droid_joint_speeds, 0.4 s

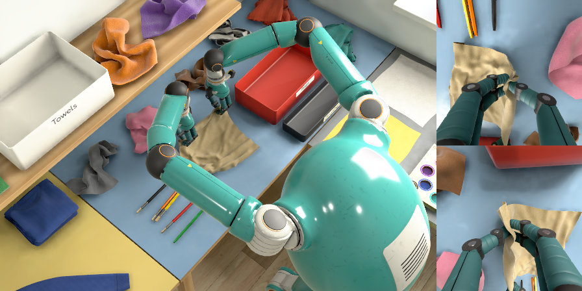R joints 125 53 -98 84 -73 75 54, 576 -128 77, -3 1 -100, -100 1 3, 0, tips 0 -5 143, 12 6 145, -12 6 145. L joints 127 40 -98 76 -72 76 58, 579 43 78, -1 0 -100, 100 0 -1, 0, tips 0 5 143, 12 -8 145, -12 -7 146. Torso joints 365. Base. Camera -264 768 1614, 39 -41 -82, -76 -65 -4

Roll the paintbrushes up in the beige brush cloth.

[0.21, 0.15, 0.01, 0.22, 0.11, 0.12, 0.10, 1.00, 0.000, 0.000, 0.000, 0.000, 0.000, 0.000, 0.000, 0.000, 0.000, 0.17, 0.14, 0.06, 0.25, 0.08, 0.12, 0.14, 1.00, 0.000, 0.000, 0.000, 0.000, 0.000, 0.000, 0.000, 0.000, 0.000, 0.000, 0.000, 0.000, 0.000]
